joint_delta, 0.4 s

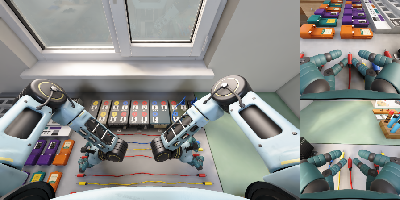R joints 82 5 -138 112 84 -105 -67, 252 -230 55, 4 -86 -50, -100 -5 0, 32, tips 19 -24 109, 19 24 109, -19 15 131, -19 -16 130. L joints 81 19 -147 116 72 -100 -68, 244 320 28, 0 87 -50, 100 1 0, 32, tips 19 24 109, 19 -24 109, -19 -12 131, -19 11 131. Torso joints 723. Base. Head 0 53. Camera 127 0 635, 60 0 -80, 0 -100 0

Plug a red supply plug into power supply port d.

R501499502500503497500499t500500500i500500500m500500499r500501501 L499500499499499501499501t500500500i500500500m499516493r498483492 B500500500
